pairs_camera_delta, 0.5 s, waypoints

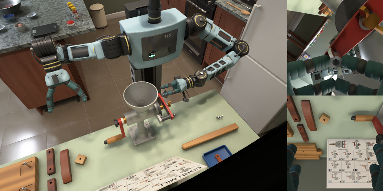R -301 28 711, 23 91 34, 93 -31 21, 112, tips 19 -66 131, 19 66 131, -19 66 131, -19 -66 131. L 81 -16 869, -93 32 -19, 19 -5 -98, 10, tips 19 14 109, 19 -13 108, -19 -5 107, -19 6 107. Base. Camera 832, -5 -65 -76

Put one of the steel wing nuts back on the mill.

R: position x=+0 y=+0 z=+0 rotation rx=+0.1 ry=+0.0 rz=+0.0 thumb thumb_x=+0 thumb_y=+0 thumb_z=+0 index index_x=+0 index_y=+0 index_z=+0 middle middle_x=+0 middle_y=+0 middle_z=+0 ring ring_x=+0 ring_y=+0 ring_z=+0 | L: position x=-9 y=+3 z=-2 rotation rx=+0.0 ry=+0.1 rz=-0.1 grip=-10 thumb thumb_x=+0 thumb_y=-5 thumb_z=-3 index index_x=+0 index_y=+9 index_z=-6 middle middle_x=+0 middle_y=+6 middle_z=-5 ring ring_x=+0 ring_y=-7 ring_z=-5 | base forward=+0 left=+0 turn_left=+0.0
